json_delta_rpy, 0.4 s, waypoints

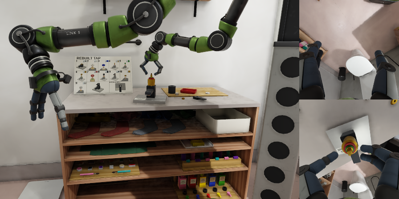R 634 -197 167, 0 0 -100, -97 -23 0, 49, tips 0 -33 130, 12 32 131, -12 32 131. L 443 593 129, 0 0 -100, -100 0 0, 126, tips 0 75 145, 12 -74 147, -12 -74 147. Base. Camera -142 906 344, 56 -79 -24, -81 -58 1

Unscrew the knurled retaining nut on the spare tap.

{"right": {"position": {"x": -0.7, "y": 1.0, "z": -39.7}, "grip": 0.38, "thumb": {"thumb_x": 0.0, "thumb_y": -0.2, "thumb_z": -0.5}, "index": {"index_x": 0.0, "index_y": 0.1, "index_z": -0.1}, "middle": {"middle_x": 0.0, "middle_y": 0.1, "middle_z": -0.1}}, "base": {"forward": -0.2, "left": 0.1, "turn_left": 0.0}}
